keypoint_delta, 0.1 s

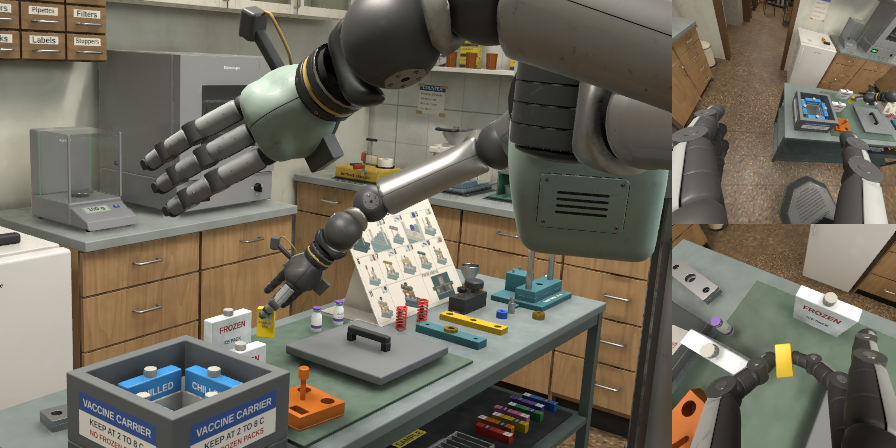R -117 531 1652, -63 76 11, 14 -3 99, 12, tips 0 -16 144, 23 86 142, 0 14 146, -23 86 142. L -96 110 786, -59 52 62, 65 -14 74, 126, tips 0 76 145, 23 -74 147, 0 -74 147, -23 -74 147. Base. Camera 678, 1 20 98, 100 -5 0

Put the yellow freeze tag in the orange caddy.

R506482470503500523502501498t500514494i500504498m500480491r500504498 L499500500500501500500501500 B500500500
